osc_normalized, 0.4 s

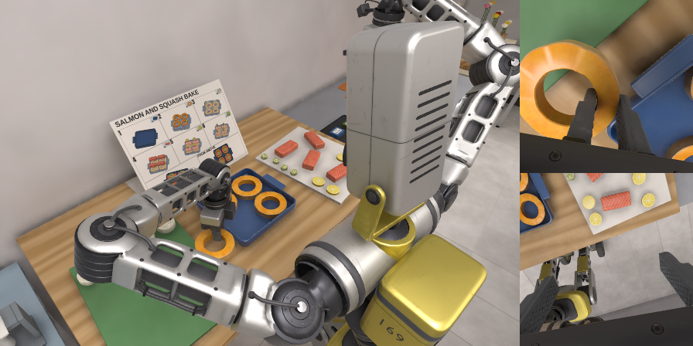R 325 -325 424, 0 0 -100, 0 -100 0, 110. L 382 141 75, -1 0 -100, 63 -78 -1, 22. Base. Camera -89 412 755, 57 -50 -65, -64 -77 3

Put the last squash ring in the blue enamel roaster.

[0.000, 0.000, 0.000, 0.000, 0.000, 0.000, -1.00, 0.211, -0.540, -0.023, 0.000, -0.005, 0.205, 0.79, 0.000, 0.000, 0.000]
